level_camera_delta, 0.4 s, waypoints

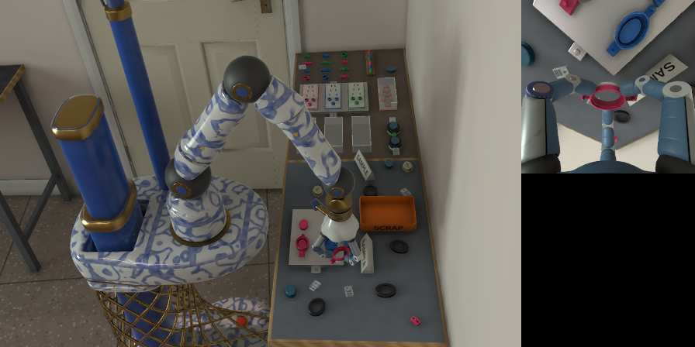R 74 1212 1020, 0 100 -1, 99 0 13, 36, tips 0 -26 133, 21 13 132, -23 13 132. Base. Camera 2035, -7 67 74, 99 11 0

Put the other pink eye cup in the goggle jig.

R453500594501444501486t500505498i495498498m506495497 B500500500
